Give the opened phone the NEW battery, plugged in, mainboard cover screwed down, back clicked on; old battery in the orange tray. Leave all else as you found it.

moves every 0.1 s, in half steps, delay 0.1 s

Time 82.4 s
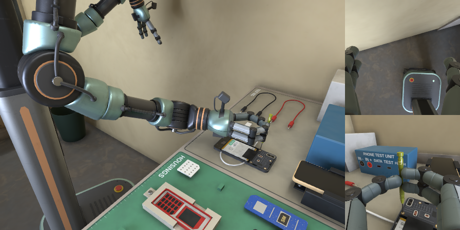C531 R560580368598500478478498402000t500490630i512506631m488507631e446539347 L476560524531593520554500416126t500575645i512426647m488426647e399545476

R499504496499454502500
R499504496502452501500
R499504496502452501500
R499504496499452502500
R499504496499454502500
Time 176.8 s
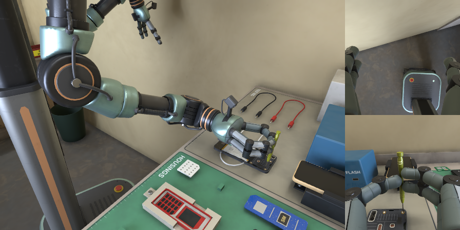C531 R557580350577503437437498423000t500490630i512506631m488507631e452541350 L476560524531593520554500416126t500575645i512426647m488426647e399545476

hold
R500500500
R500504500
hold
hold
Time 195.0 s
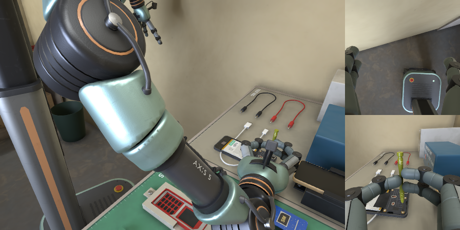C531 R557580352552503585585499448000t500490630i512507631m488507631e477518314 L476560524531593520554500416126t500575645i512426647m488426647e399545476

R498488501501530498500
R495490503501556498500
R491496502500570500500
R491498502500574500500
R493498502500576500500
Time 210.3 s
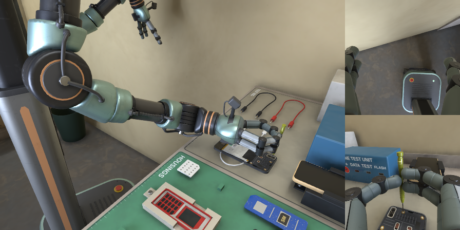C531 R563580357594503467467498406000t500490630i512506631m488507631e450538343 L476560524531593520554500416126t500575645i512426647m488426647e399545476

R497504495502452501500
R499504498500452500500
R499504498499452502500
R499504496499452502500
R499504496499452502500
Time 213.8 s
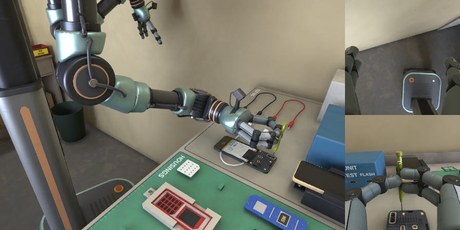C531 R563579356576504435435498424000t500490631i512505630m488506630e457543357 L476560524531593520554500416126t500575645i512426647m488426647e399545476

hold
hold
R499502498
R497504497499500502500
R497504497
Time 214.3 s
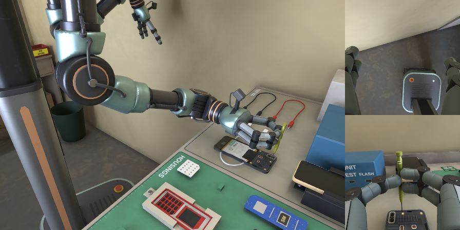C531 R562579356576504435435498424000t500490631i512505630m488506630e457543357 L476560524531593520554500416126t500575645i512426647m488426647e399545476

R498504499
R498506499t500520483
R498506499
R498504499
hold
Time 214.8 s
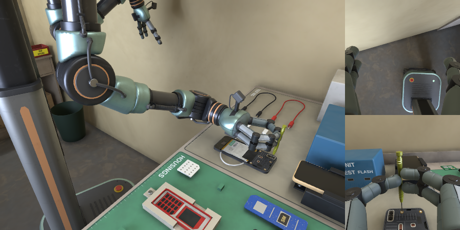C531 R562580356576504435435498424000t500490631i512505630m488506630e457543357 L476560524531593520554500416126t500575645i512426647m488426647e399545476

hold
R498504499500482500500
R496504499500464500500t500520482m500485490
R495504496500454500500
R497504495502454501500
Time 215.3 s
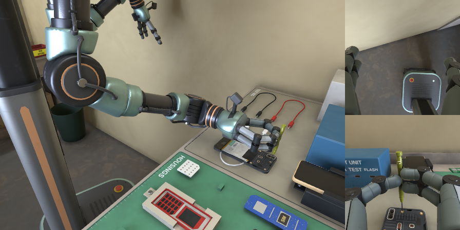C531 R562580356585503447447498415000t500490631i512505630m488506630e454542352 L476560524531593520554500416126t500575645i512426647m488426647e399545476

R497504495500454500500
R499504496500454500500
R499504496499452502500
R499504496499452502500
R499504496499454502500
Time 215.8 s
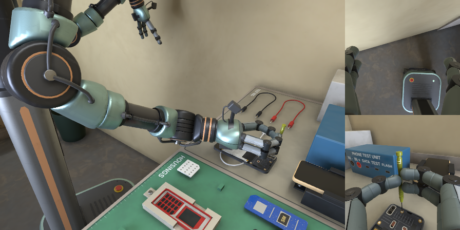C531 R563580356599503486486498401000t500490631i512505630m488506630e450533333 L476560524531593520554500416126t500575645i512426647m488426647e399545476

R499504496500454500500
R499504498500452500500
R499504498499452502500
R499504496499454502500
R499504496499454502500
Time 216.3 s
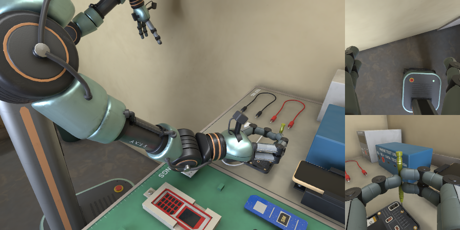C531 R563580357597503526526498403000t500490631i512505630m488506630e455523318 L476560524531593520554500416126t500575645i512426647m488426647e399545476

R501504498500454500500t500520481i500486492m500485491
R501504498500454500500
R501504498498454501500
R501502498498456501500
R501498498499470502500
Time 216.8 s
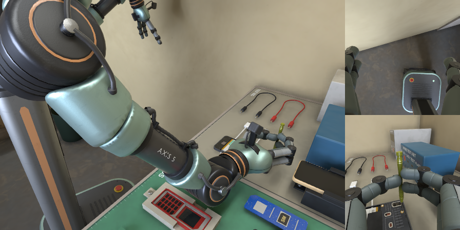C531 R563581358579503562562497421000t500490631i512506631m488506631e466518313 L476560524531593520554500416126t500575645i512426647m488426647e399545476

R500494500499488502500
R498490499
R498486501500504500500
R498488501501528498500
R495490503501552498500t500520480
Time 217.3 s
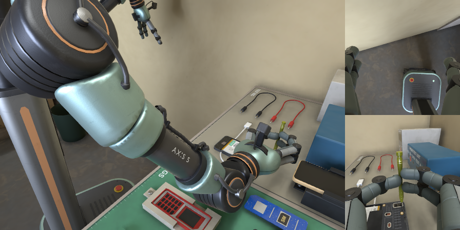C531 R563579357575504566566498425000t500490631i512506631m488506631e470516311 L476560524531593521554500416126t500575645i512426647m488426647e399545476

R493496502500566500500
R493496502500570500500
R495498503498570499500
R497498503498572499500
R497500503500582500500
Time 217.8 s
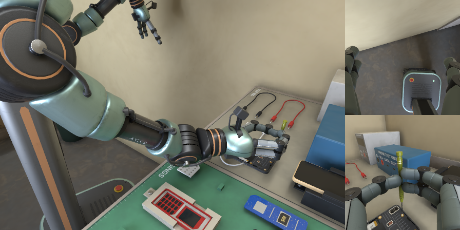C531 R563578357599503514514498401000t500490631i512506631m488506631e455522317 L476560524531593521554500416126t500575645i512426647m488426647e399545476

R497500503500594500500
R497500503499600502500
R498500506499598502500
R498502506499588502500
R499502504499566502500
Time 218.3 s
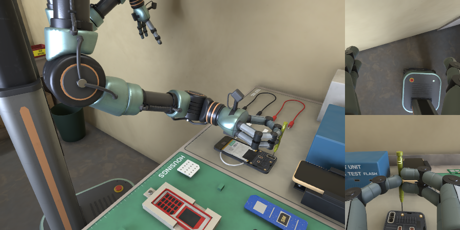C531 R562578356577504436436499423000t500490631i512506631m488506631e454542352 L476560524531593520554500416126t500575645i512426647m488426647e399545476

R498502499499542502500
Rt500520479i500486492m500486492
hold
hold
hold
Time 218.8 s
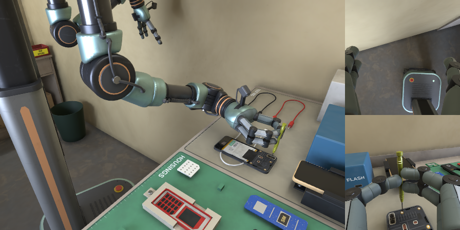C531 R562579356558504419419498442000t500490631i512506631m488506631e465545366 L476560524531593520554500416126t500575645i512426647m488426647e399545476

R500500500
R500502500502500501500
R500504500
R498504499
R498504499
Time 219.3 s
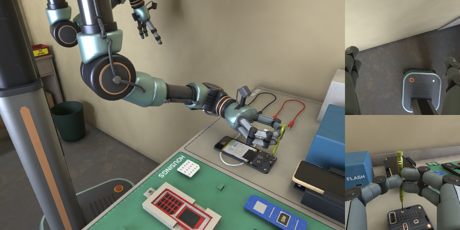C531 R562580356558505419419498442000t500490631i512506631m488507631e466545366 L476560524531593520554500416126t500575645i512426647m488426647e399545476

R498504499
hold
hold
R501498498
R501494498
hold
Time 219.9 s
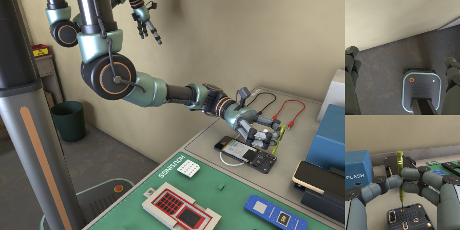C531 R562581356558505419419498442000t500490631i512506631m488507631e466545366 L476560524531593520554500416126t500575645i512426647m488426647e399545476

R499496498
R499502498
R499504498
hold
hold
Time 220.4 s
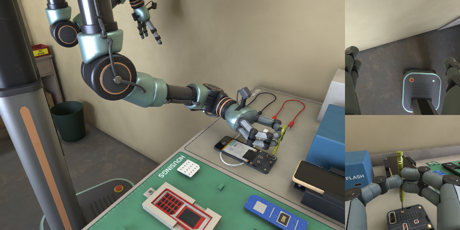C531 R562580356558505419419498442000t500490631i512506631m488507631e466545366 L476560524531593520554500416126t500575645i512426647m488426647e399545476

R498502499500482500500
R496502499500464500500
R492502498500454500500
R495502496500454500500
R497502495500454500500
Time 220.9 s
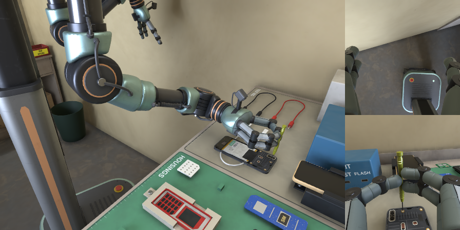C531 R562580356573505432432498427000t500490631i512506631m488507632e458544359 L476560524531593520554500416126t500575645i512426647m488426647e399545476

R497502497500454500500
R497502497500454500500
R497502495500454500500
R497502495499454502500
R497502495499452502500
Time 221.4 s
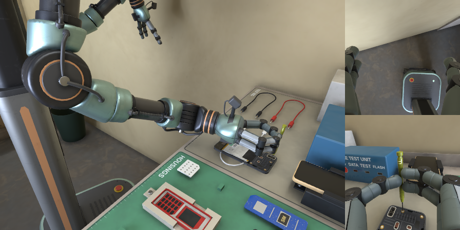C531 R563581356594504465465498406000t500490631i512506632m488507632e450537341 L476560524531593520554500416126t500575645i512426647m488426647e399545476

R499502496500452500500
R499502496500452500500
R499502498500454500500
R499502498498454501500
R499502498498454501500
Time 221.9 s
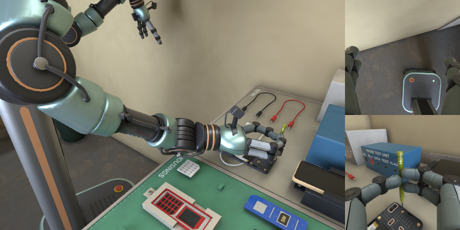C531 R563581357600504506506499400000t500491631i512506632m488507632e452526323 L476560524531593520554500416126t500575645i512426647m488426647e399545476

R499502496500454500500
R499502496500454500500
R499502498500454500500
R499502498498454501500
R499502498498454501500
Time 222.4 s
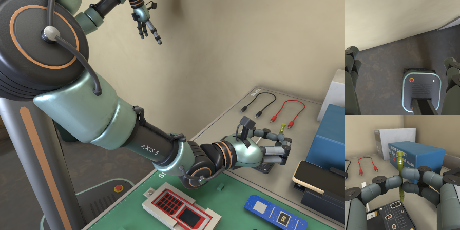C531 R563581357589504545545498411000t500491631i512506632m488507632e462518313 L476560524531593520554500416126t500575645i512426647m488426647e399545476

R501502498500454500500
R501502498500454500500
R501502498498454501500
R501502498498456501500
R501498498498470501500
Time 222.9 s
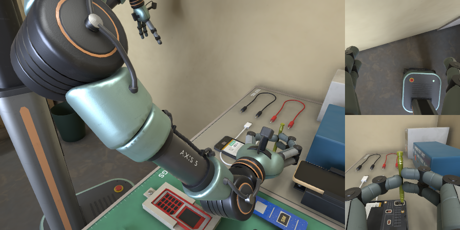C531 R563581358564504576576498436000t500491631i512506632m488507632e474518314 L476560524531593520554500416126t500575645i512426647m488426647e399545476

R500494500
R498490499
R498486499501504498500
R498488501501528498500
R495490503501552498500
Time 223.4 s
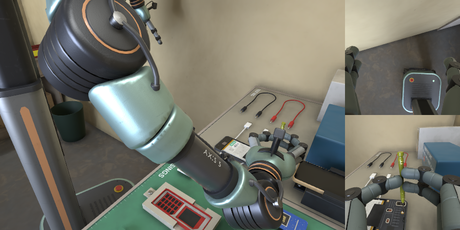C531 R563579357555505583584498445000t500491629i512507632m488507632e478517314 L476560524531593520554500416126t500575645i512426647m488426647e399545476

R491496502500566500500
R491498502500568500500
R493498502500568500500
R496498501500568500500
R498498501500570500500
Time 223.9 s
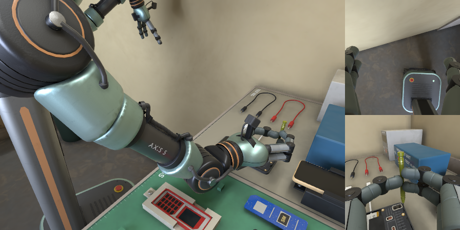C531 R563578357590504544544498410000t500491629i512507632m488507632e462516312 L476560524531593521554500416126t500575645i512426647m488426647e399545476

R498498501500572500500
R497498503500574500500i500485490m500484490
R497500503500578500500
R499500502498584501500
R499502502498584501500
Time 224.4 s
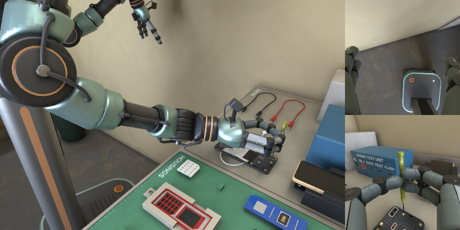C531 R563578356598504480480499402000t500491629i512507632m488507632e449532332 L476560524531593521554500416126t500575645i512426647m488426647e399545476

R499502504499568502500
R497502503500544500500
R498500499500522500500
hold
hold
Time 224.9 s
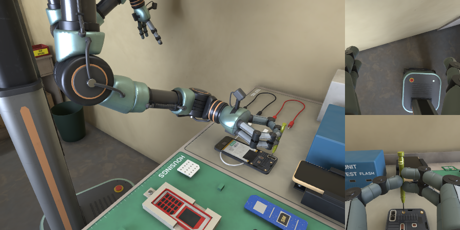C531 R562579356576505435435498424000t500491629i512507632m488507632e456543356 L476560524531593520554500416126t500575645i512426647m488426647e399545476

hold
R499500502499500498500
R501502502497500495500t500518482i500485489m500484489
R499504502
R498504499
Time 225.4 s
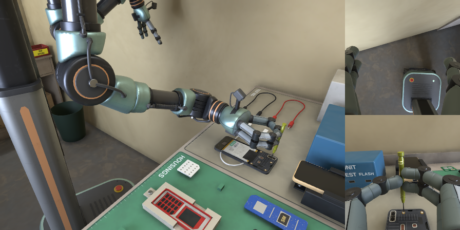C531 R563579356576503435435498424000t500491629i512507632m488507632e457543357 L476560524531593520554500416126t500575645i512426647m488426647e399545476

R498502499501500498500
R499504498
hold
hold
hold
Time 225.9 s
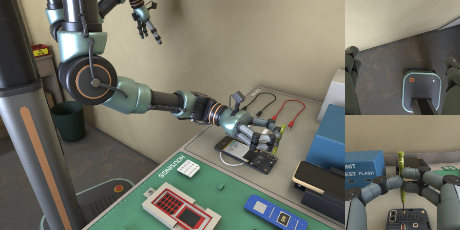C531 R563580356576502435435499424000t500491629i512507632m488507632e458543358 L476560524531593520554500416126t500575645i512426647m488426647e399545476

R498498499
R498494499
R499494498
hold
R499502498t500518483i500484489
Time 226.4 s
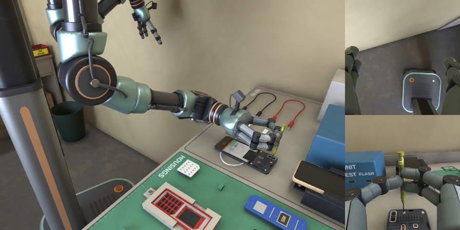C531 R563580356576502435435499424000t500491629i512507632m488507632e457543357 L476560524531593520554500416126t500575645i512426647m488426647e399545476

R499504498
hold
R498500499
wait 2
R498502499500482500500
R496502499500464500500
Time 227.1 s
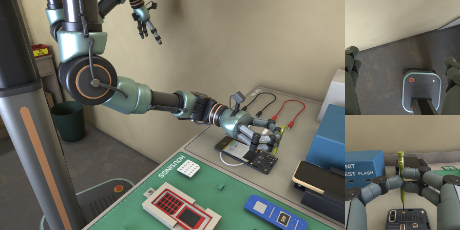C531 R563580356576502435435499424000t500491629i512507632m488507632e458543357 L476560524531593520554500416126t500575645i512426647m488426647e399545476

R495502496500454500500
R497502495500454500500t500518484m500483488
R497502495500454500500
R497502497500454500500
R499502498500452500500
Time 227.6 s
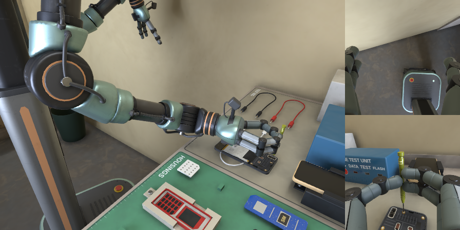C531 R563580356594502465465499406000t500491629i512507632m488507632e450537342 L476560524531593520554500416126t500575645i512426647m488426647e399545476

R499502498499452502500
R499502496499452502500
R499502496500454500500
R499502496500454500500
R499502498500454500500
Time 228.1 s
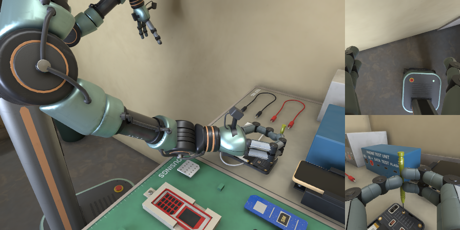C531 R563580357600502506506499400000t500491629i512507632m488507632e452527324 L476560524531593520554500416126t500575645i512426647m488426647e399545476

R499502498499452502500
R499502498499454502500
R499502498500454500500
R499502498500452500500
R499502498499452502500
